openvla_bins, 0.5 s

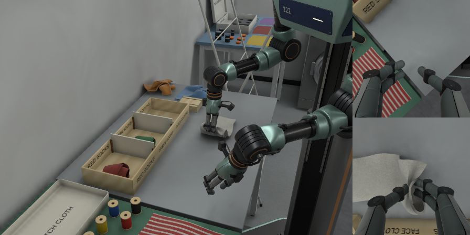R 152 44 1414, 2 85 53, -35 51 -79, 4, tips 0 -10 144, 12 12 146, -12 11 146. L 125 208 1030, -28 62 73, 91 -8 42, 25, tips 0 22 146, 12 -21 147, -12 -21 147. Base. Camera 800, -1 -87 -50

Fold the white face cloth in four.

134 104 135 105 124 135 0 128 129 128 128 128 128 128 128 128 128 128 128 128 128 128 51 128 128 128 128 128 128 128 128 128 128 128 128
